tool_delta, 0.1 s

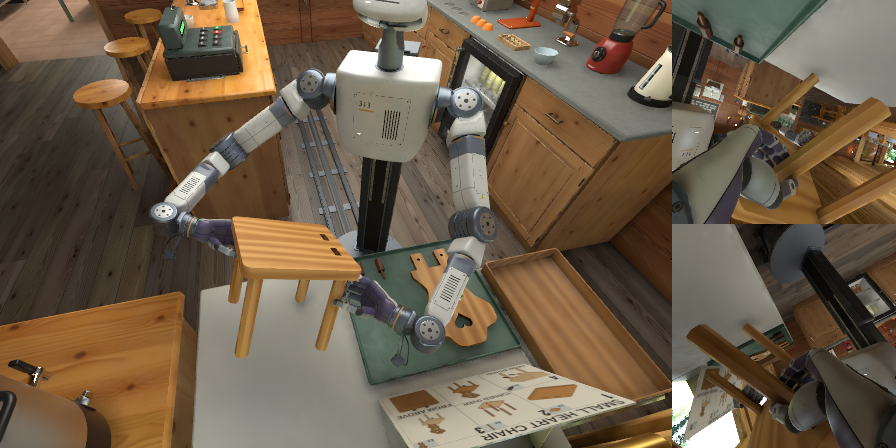R -261 696 503, 79 -5 -61, 52 60 62, 24, tips 17 27 124, 21 66 126, 4 66 125, -12 65 122, -28 62 109. L 0 696 368, -94 -34 3, 14 -45 -88, 24, tips 16 -27 124, 21 -66 125, 4 -67 126, -12 -69 122, -28 -61 109. Base. Camera 916, 0 76 65, 100 1 0

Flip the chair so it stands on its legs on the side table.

R507511498499504522485t503528490i499482494m500492497r500495498l500500499 L509492494500511481485t503470489i500519494m500512496r501506498l500500500 B500500500
